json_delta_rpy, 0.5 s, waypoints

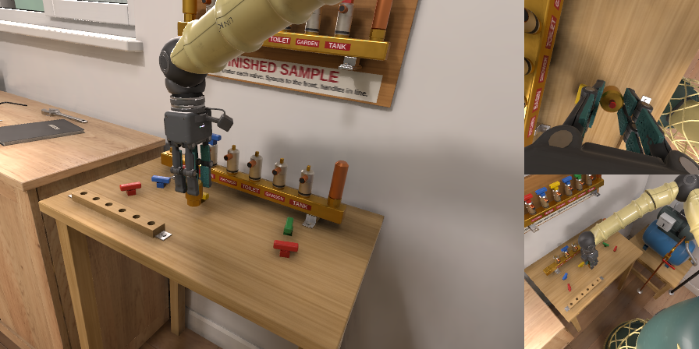R 623 114 844, 3 -8 -100, -94 -35 0, 33. Camera 283 -379 1131, 68 61 -40, 70 -71 9

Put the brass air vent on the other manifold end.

{"arm": {"position": {"x": 26.3, "y": 118.8, "z": 47.8}, "rotation": {"roll": -0.1, "pitch": -0.4, "yaw": 41.4}, "grip": 0.23}}
